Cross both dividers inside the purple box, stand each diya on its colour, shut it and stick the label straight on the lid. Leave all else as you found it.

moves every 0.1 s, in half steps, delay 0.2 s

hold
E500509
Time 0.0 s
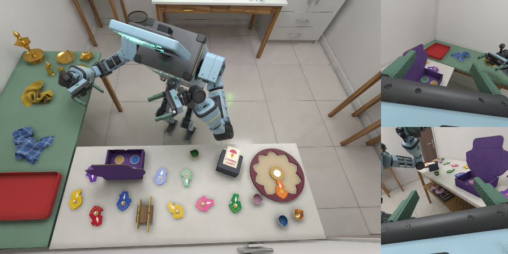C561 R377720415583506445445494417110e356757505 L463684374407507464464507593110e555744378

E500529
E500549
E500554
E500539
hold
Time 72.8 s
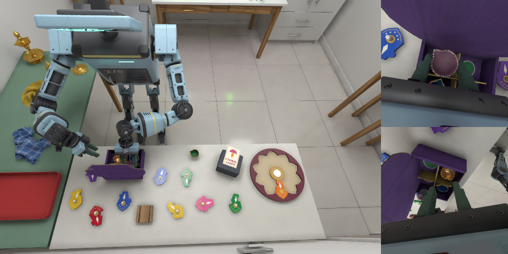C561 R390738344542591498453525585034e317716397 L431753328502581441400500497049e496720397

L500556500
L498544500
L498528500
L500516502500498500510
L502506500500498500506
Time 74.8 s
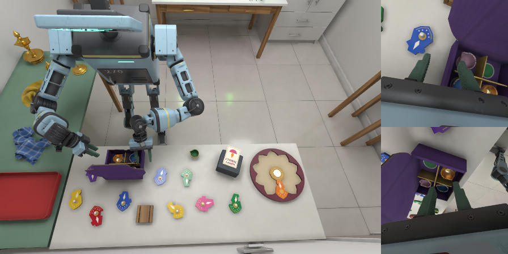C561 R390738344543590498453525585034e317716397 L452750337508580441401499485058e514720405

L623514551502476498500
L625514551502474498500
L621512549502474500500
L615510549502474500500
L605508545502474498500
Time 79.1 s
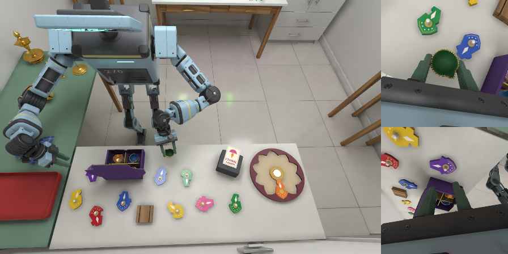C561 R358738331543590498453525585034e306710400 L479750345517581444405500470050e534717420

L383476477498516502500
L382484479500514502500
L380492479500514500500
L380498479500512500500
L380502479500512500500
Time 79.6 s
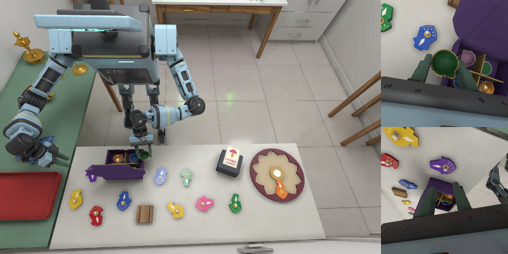C561 R358738331543590498452524585034e306710400 L447745339508581441401499485050e513720403

L382506481500512500500
L390512483500510500500
L402514484500508500500
L424512488500506500500
L448508493500504500500
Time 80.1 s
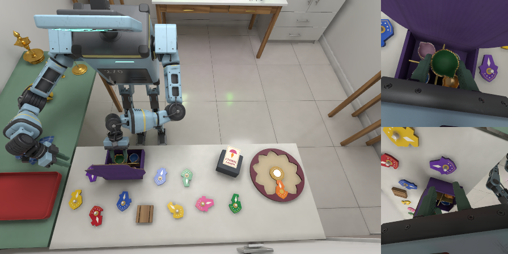C561 R358738331543590498452524585034e306710400 L416747333503581441400500495050e487718394

L474504495
hold
hold
hold
L504512486
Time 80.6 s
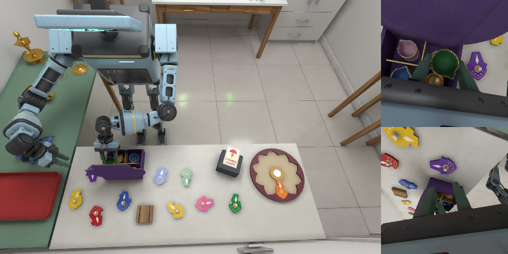C561 R358738331543590498453525585034e306710400 L406748332502581441400500497050e475717392

L509524470
L511540466
L509552472
L504560484
L500560496
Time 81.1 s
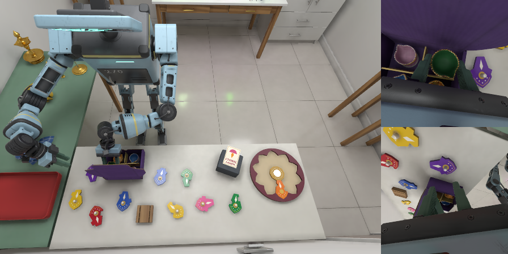C561 R358738331543590498453525585034e306710400 L408754326502581442400500497050e475717393

L498554502
L500546500
L500530500
L500516500500498500510
L500504500500498500506
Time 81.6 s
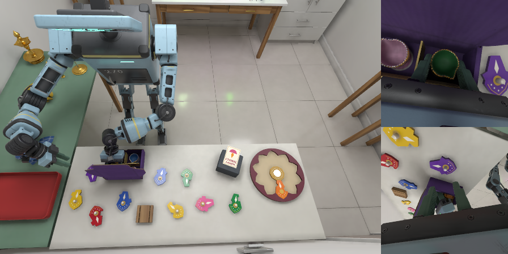C561 R358738331543590498453525585034e306710400 L408769325502581441400500497050e474722396

hold
hold
hold
hold
hold
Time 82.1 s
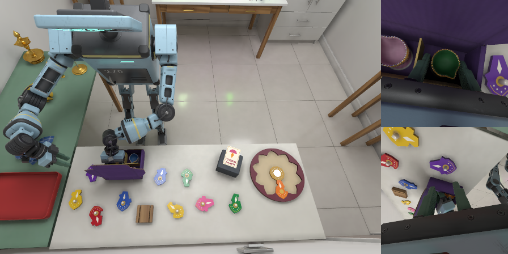C561 R358738331543590498453525585034e306710400 L408770325502581441400500496056e473723396

R502498502498502492500 L500480500
R506494504499504480500 L500456500
R510488504503504468500 L500432504
R514484500513506460500 L506422512502500502500
R522480491527508459500 L534430517505492520500
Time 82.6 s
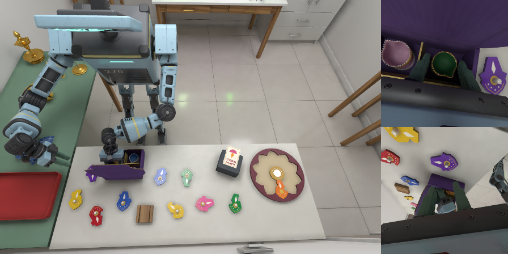C561 R359737332551586497457529585034e305711402 L408764325502581441400500496056e474721395

R533474477539510465500 L565444522513484538500e586520516
R553470459544518483500 L591462524521480551500
R569470448542526503500 L603472525525478555478
R571476450525532521500 L611478529529474553500
R561484456509532532500 L615482531533470549500
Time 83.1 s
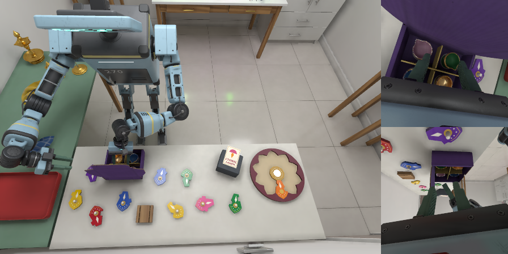C561 R369730325573568511475511596034e314710395 L423748331484585450406472483055e491723397

R545490467501526528500 L613482529537466545500
R531492479499518520500 L607484525541462539500
R514498490 L594484514543460531500
R504500496500502504500 L578482504545458525500
L556480487545456523500
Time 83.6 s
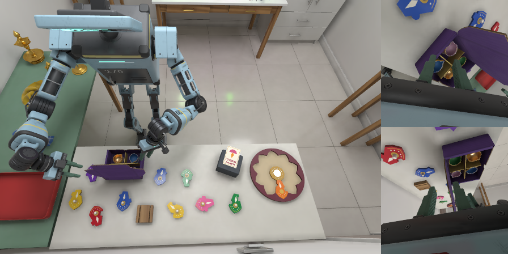C561 R382727316558582502497500600034e327702386 L452742338460586468435449444034e516727411

L533474473545456521500
L507470458548458519500
L489464446548458519500
R498500500 L474464437544460517500
L466464437540464513500
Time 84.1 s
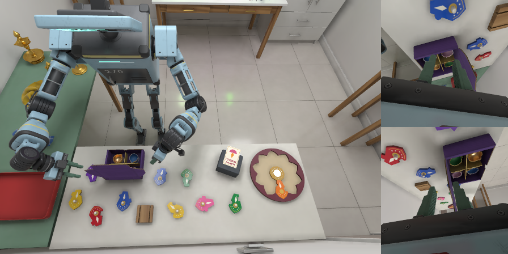C561 R382727316557582502497500600034e327701386 L462735332450586488475472407034e515722406

L469470449530472511500
L479480463520480507500
L491492480510488504500
L496496494
L500500500500500500500
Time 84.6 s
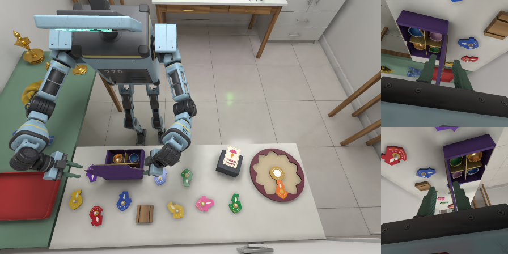C561 R382727316557582502497500600034e327701386 L455727319443582498502500400034e500709392

hold
hold
R506514504 L490512500
R514526508500498500500 L482522500500502500500
R520536511 L476530499
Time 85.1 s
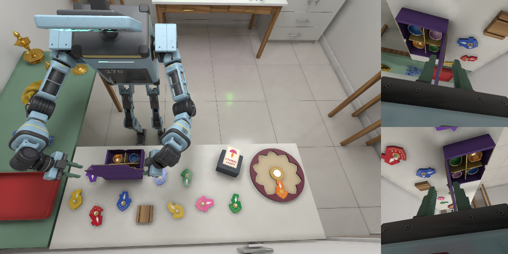C561 R382727316557582502497500600034e327701386 L455727318442582498503500400034e500708391

R522536509500498500500 L476530499
R522534505 L478530499
R518528502 L482524500
R510516500 L490514500
hold
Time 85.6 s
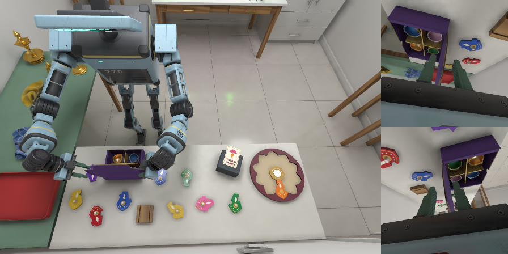C561 R387736318557582503495500600034e329706387 L449735318442582499502500400034e496711391

hold
R500500502500500500466 L502500500500500500466
hold
hold
hold
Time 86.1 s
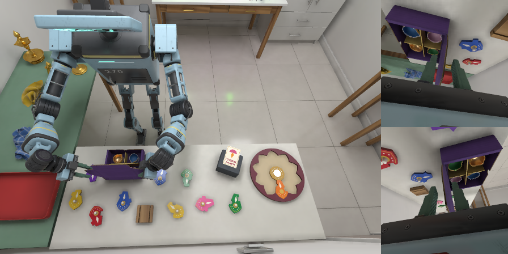C561 R388737318557582503495500600023e330707387 L448736318442582499502500400023e496712391

L500500500
hold
hold
hold
R500500502500510500500 L500500504500490500500
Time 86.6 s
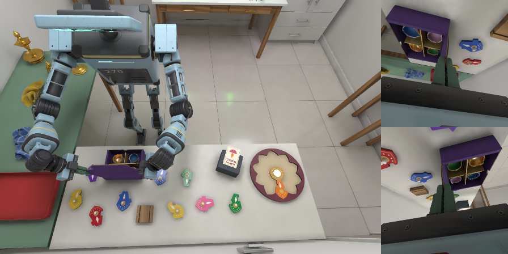C561 R388737318557582503495500600002e329707387 L448736318442582499502500400002e496712391

R502500504500522500500e476512515 L498500506500478500500
R502500510500536500500 L498500512500464500500
R502498514500546500500 L496498514500454500500
R504500516500552498500 L494500516500448500500
R506498516500554498500 L492498514500446500500
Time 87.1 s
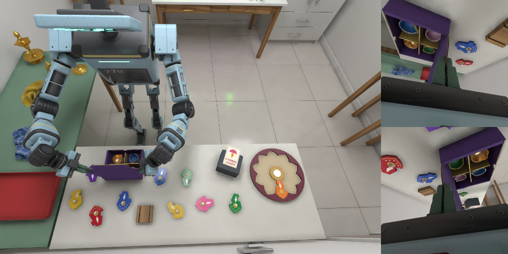C561 R388737320557582492515500599002e325710390 L448736320444582488522500402002e498716395

R508500516500556498500 L492500516500442502500e497546534
R512500516498560498500 L490500516498438502500
R512502518496564498500 L486500518496436502500
R514502518494562498500 L486500518494438502500
R516504516492562496500 L484502518492438504500
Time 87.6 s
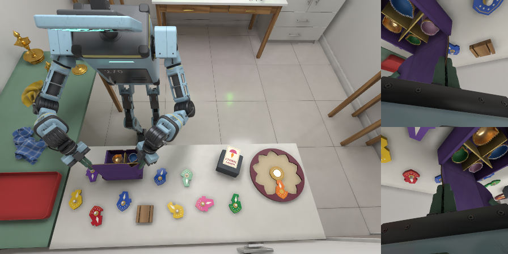C561 R390737324544581462564501577002e318719399 L446736324459581459569499428002e500729405

R516506516490560494500 L484504516488440506500
R516508518486560492500 L482506518484440508500
R515512522482558492500 L481508520480442509500
R515518524472552489500 L483512524470448511500
R511522528462542487500 L485518528460458511500
